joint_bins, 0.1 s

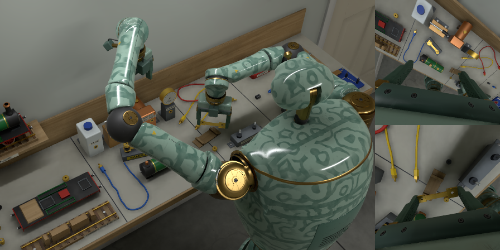R joints 97 7 -90 97 -127 110 -85, 420 37 83, 0 0 -100, -65 -76 0, 90. L joints 138 43 -108 83 163 -129 106, 506 284 317, 0 0 -100, 35 -94 0, 110. Torso joints 299. Base. Camera -502 758 1380, 55 -37 -75, -53 -85 2

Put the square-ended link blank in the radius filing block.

124 135 135 139 121 137 171 185 128 128 128 128 128 128 128 255 127 128 128 128
